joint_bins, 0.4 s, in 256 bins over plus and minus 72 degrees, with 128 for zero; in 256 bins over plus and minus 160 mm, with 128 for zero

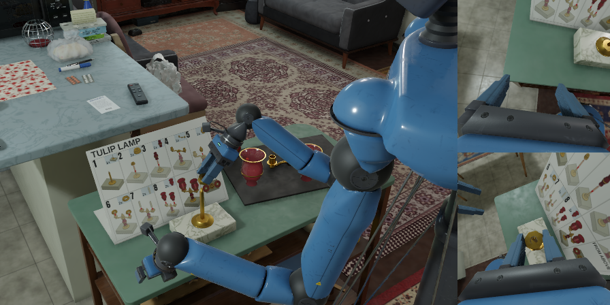R joints -16 20 104 23 -92 150, 585 32 931, 36 50 -79, 81 -59 0, 36. L joints 25 5 106 27 -88 133, 533 327 819, 51 -27 -82, -45 -89 2, 94. Torso joints 618. Base. Camera -124 999 1783, 46 -71 -54, -84 -55 0

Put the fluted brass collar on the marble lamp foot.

127 130 123 129 130 125 0 128 128 128 128 128 128 255 128 128 128 128
